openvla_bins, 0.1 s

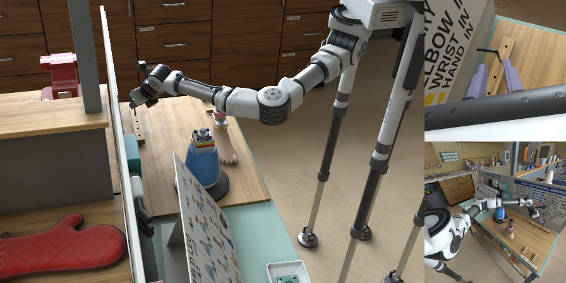R -258 -131 1713, -45 28 85, 73 -44 53, 28. Base. Camera 1865, 3 -79 -62

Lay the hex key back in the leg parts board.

128 130 131 136 134 144 66 128 128 128
